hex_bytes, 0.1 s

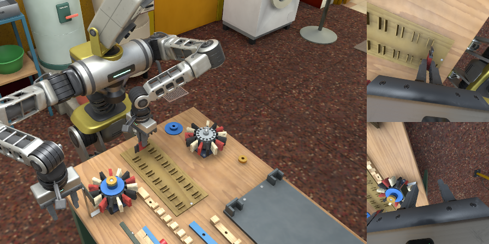R -301 823 554, 0 100 0, -78 0 -62, 50. L -128 938 929, 0 100 0, -73 0 68, 8. Base. Camera 1010, 2 67 74, 100 -2 0

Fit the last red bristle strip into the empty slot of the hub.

8008008008008008008AD6F576A7918018056A9FF3800800800
